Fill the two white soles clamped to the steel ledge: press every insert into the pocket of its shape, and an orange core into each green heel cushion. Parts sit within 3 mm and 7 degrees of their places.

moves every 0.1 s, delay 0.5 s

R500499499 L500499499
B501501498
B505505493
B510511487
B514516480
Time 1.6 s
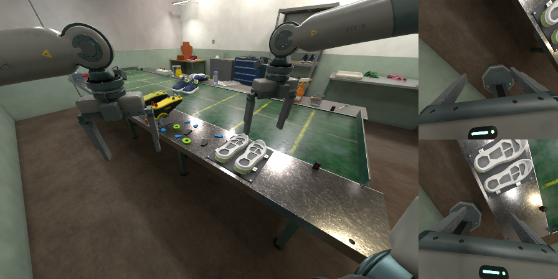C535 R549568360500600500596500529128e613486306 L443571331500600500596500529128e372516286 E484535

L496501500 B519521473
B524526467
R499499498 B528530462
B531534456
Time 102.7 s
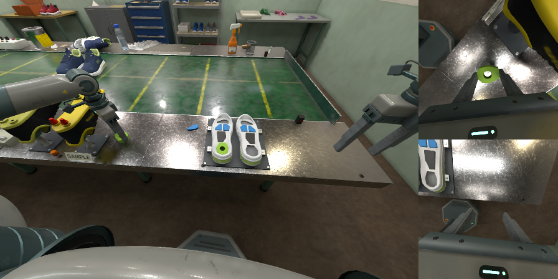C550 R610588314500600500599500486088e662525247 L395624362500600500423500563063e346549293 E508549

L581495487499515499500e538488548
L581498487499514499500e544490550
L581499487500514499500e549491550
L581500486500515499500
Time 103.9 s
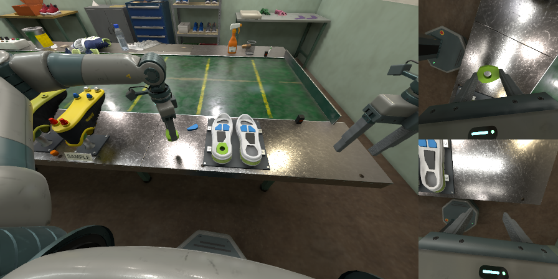C550 R610588314500600500599500486088e662525246 L466612352499600500458500591063e386539335 E508549

L580499486500515499500
L580499486501515499500
L579499486501514499500e581501504
L576499487501514499500e578501499
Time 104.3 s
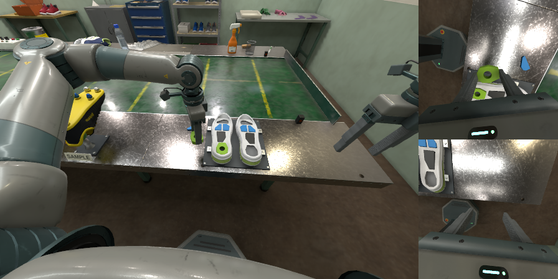C550 R610588314500600500599500486088e662525246 L493612348499600500474500597063e412537346 E508549

L567500489500512499500e567503496
L554502491500510499500e556504494
L536504494500507499500e538505495
L521507496e522507497
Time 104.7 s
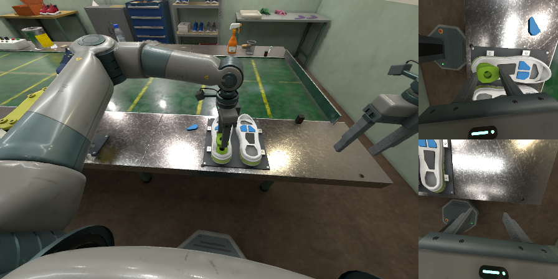C550 R610588314500600500599500486088e661525246 L520612344499600500491500600063e439537350 E508549

L509506498501502499500
hold
hold
hold
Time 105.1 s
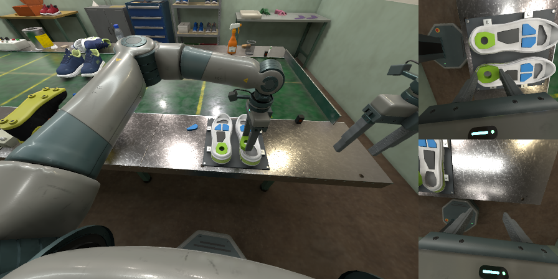C550 R610588314500600500599500487088e661525247 L541612341499600499504501600063e458538348 E508549

hold
hold
L498499499
L497499499
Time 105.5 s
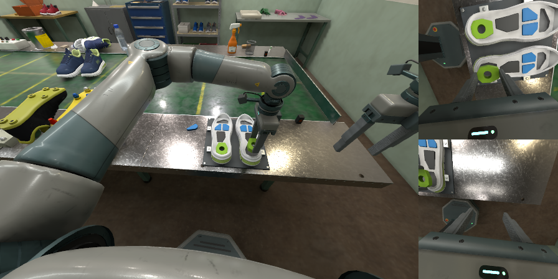C550 R610588314500600500599500487088e661525247 L546614340500600500507500600063e461539348 E508549

hold
hold
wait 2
L498503500
L499508500
